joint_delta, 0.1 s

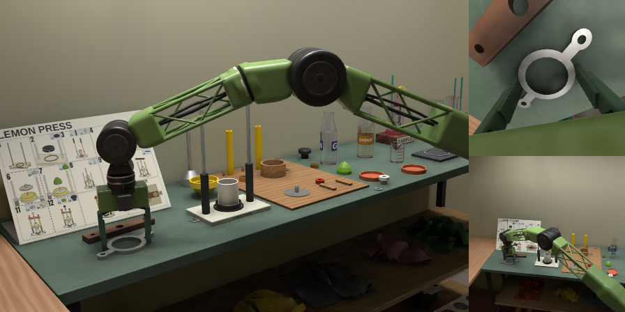R joints -10 61 50 0 68 79, 1115 188 12, 0 0 -100, -93 -37 0, 90. Torso joints 560. Base. Camera 760 1393 536, 8 -96 -25, -100 -7 -3

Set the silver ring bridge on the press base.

R500497497500505500492 B500500500
